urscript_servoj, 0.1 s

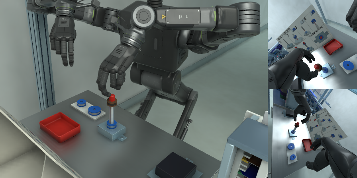R joints 119 41 -82 106 -91 72 -145, 505 -83 186, 4 3 -100, 82 57 5, 48, tips 14 15 125, 24 78 125, 6 78 125, -10 40 66, -21 39 59. L joints -43 144 68 99 91 -63 53, 557 125 163, 0 0 -100, -98 19 0, 34, tips 15 -23 124, 24 -71 125, 6 -71 125, -10 -40 66, -21 -39 60. Torso joints 192. Camera 1181 540 588, -76 -42 -49, -50 86 5
servoj([2.0839, 0.7147, -1.4396, 1.8434, -1.5815, 1.2626, -2.5365]) # right
rq_move(128) # right
set_thumb([0.014, 0.015, 0.125]) # right
set_index([0.024, 0.078, 0.125]) # right
set_middle([0.006, 0.078, 0.125]) # right
set_ring([-0.010, 0.040, 0.066]) # right
set_little([-0.021, 0.039, 0.059]) # right
servoj([-0.7571, 2.5065, 1.1935, 1.7307, 1.5899, -1.1076, 0.9209]) # left
rq_move(165) # left
set_thumb([0.015, -0.023, 0.124]) # left
set_index([0.024, -0.071, 0.125]) # left
set_middle([0.006, -0.071, 0.125]) # left
set_ring([-0.010, -0.040, 0.066]) # left
set_little([-0.021, -0.039, 0.060]) # left
set_torso([0.192])

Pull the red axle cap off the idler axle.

rq_move(127) # right
set_thumb([0.015, 0.015, 0.125]) # right
set_middle([0.006, 0.079, 0.125]) # right
set_ring([-0.010, 0.041, 0.066]) # right
set_little([-0.020, 0.039, 0.059]) # right
servoj([-0.7773, 2.4975, 1.1728, 1.7564, 1.5604, -1.0755, 0.9483]) # left
rq_move(202) # left
set_thumb([0.016, -0.031, 0.123]) # left
set_index([0.023, -0.067, 0.125]) # left
set_middle([0.006, -0.066, 0.125]) # left
set_ring([-0.010, -0.040, 0.065]) # left
set_little([-0.021, -0.039, 0.059]) # left
